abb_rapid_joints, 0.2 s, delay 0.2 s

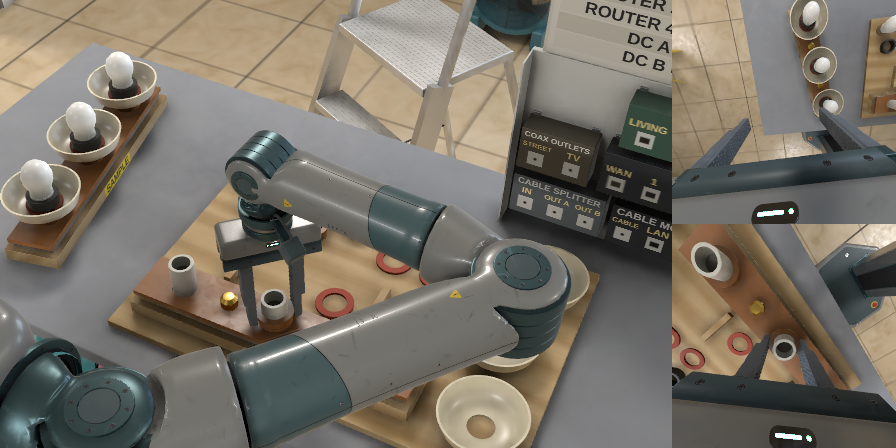R joints 91 46 -88 131 -88 92 43, 457 -191 937, 0 0 -100, -67 74 0, 51. L joints -28 135 37 90 129 -90 25, 564 410 1205, 0 0 -100, 0 -100 0, 128. Torso joints 665. Base. Camera -264 -633 1917, 65 31 -70, 43 -90 -1
T_ROB_R: MoveAbsJ [90.7,45.9,-87.7,131.0,-88.0,91.7,43.0], vmax, fine, tool0;
T_ROB_R: g_MoveTo 51.4;
T_ROB_L: MoveAbsJ [-28.2,135.1,36.6,89.8,128.6,-89.6,24.9], vmax, fine, tool0;
T_ROB_L: g_MoveTo 128.0;
Set_torso [664.8];
Set_base [0.0,0.0,0.0];

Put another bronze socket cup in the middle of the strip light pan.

T_ROB_R: MoveAbsJ [89.9,45.9,-88.0,131.0,-89.0,91.3,43.1], vmax, fine, tool0;
T_ROB_R: g_MoveTo 39.9;
Set_base [0.1,-0.1,0.0];
